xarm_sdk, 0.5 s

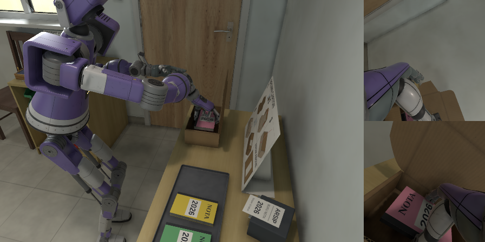R 563 50 67, 2 -1 -100, 98 -22 2, 87, tips 15 -2 125, 24 101 126, 6 99 125, -10 42 56. L 415 227 236, 68 -72 13, -73 -64 26, 96, tips 15 12 123, 21 -106 124, 4 -106 125, -13 -107 122. Base. Camera 462 -975 774, -1 82 -57, 100 1 0
right.set_servo_cartesian([562.7, 49.9, 67.2, 179.0, 0.1, 77.2])
right.set_gripper_position(770)
right.move_thumb(14.6, -2.0, 124.6)
right.move_index(24.2, 100.6, 125.6)
right.move_middle(6.4, 99.3, 125.1)
right.move_ring(-10.1, 42.2, 56.0)
left.set_servo_cartesian([414.8, 227.5, 236.3, 64.1, -73.2, 68.1])
left.set_gripper_position(850)
left.move_thumb(15.0, 12.0, 123.1)
left.move_index(21.1, -105.6, 124.2)
left.move_middle(4.0, -106.2, 125.3)
left.move_ring(-12.6, -106.9, 121.5)
base.move(0.0, 0.0, 0.0)

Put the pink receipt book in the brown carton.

right.set_servo_cartesian([564.8, 49.1, 18.4, 178.8, -0.1, 77.2])
right.set_gripper_position(640)
right.move_thumb(17.6, 35.0, 122.6)
right.move_index(22.7, 81.3, 128.5)
right.move_middle(6.0, 79.2, 124.1)
right.move_ring(-10.1, 43.2, 56.0)
left.set_servo_cartesian([414.7, 227.5, 236.4, 64.0, -73.2, 68.2])
base.move(0.0, 0.1, 0.0)
